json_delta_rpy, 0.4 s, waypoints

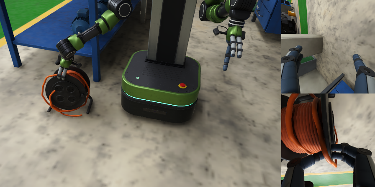R 291 -542 268, 9 -28 -96, 98 17 5, 3, tips 0 -7 126, 12 13 129, -12 14 131. L 428 280 604, 77 0 -64, -64 0 -77, 126, tips 0 75 145, 12 -74 147, -12 -74 147. Camera 1296 74 1042, -78 -12 -61, -21 98 7

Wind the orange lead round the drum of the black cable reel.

{"right": {"position": {"x": -15.5, "y": 2.4, "z": -8.5}, "rotation": {"roll": -0.6, "pitch": 2.7, "yaw": -2.4}, "grip": 0.00, "thumb": {"thumb_x": 0.0, "thumb_y": 15.6, "thumb_z": -12.2}, "index": {"index_x": 0.0, "index_y": -17.1, "index_z": -8.8}, "middle": {"middle_x": 0.0, "middle_y": -20.3, "middle_z": -10.7}}, "left": {"position": {"x": 0.4, "y": -0.2, "z": 0.4}, "rotation": {"roll": 0.1, "pitch": 0.0, "yaw": 0.0}}}
